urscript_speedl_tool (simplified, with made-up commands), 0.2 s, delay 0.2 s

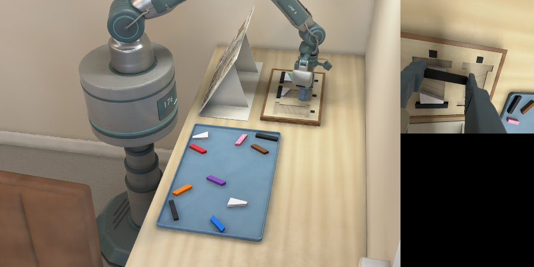R 328 1153 1626, -7 99 -14, -36 -16 -92, 78. Base. Camera 1992, -3 63 78, 100 5 0

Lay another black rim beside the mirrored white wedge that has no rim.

speedl(in_tool([0.009, -0.023, 0.005, 0.02, 0.00, -0.07]), a=5)
rq_move(46)
set_base([0.000, 0.000, 0.00])
